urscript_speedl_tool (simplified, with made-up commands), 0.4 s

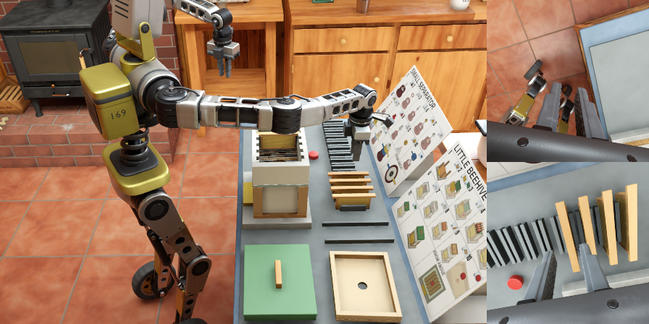R 323 920 1210, -1 100 0, -1 0 -100, 30. L -98 823 1602, 0 100 0, 87 0 -50, 18. Base. Camera 1877, -2 61 79, 100 4 0

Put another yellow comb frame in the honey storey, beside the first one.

right: speedl(in_tool([0.014, -0.002, 0.103, 0.00, 0.00, 0.00]), a=5)
right: rq_move(186)
left: speedl(in_tool([0.000, 0.000, 0.000, 0.00, 0.00, 0.00]), a=5)
left: rq_move(213)
set_base([0.000, 0.000, 0.000])
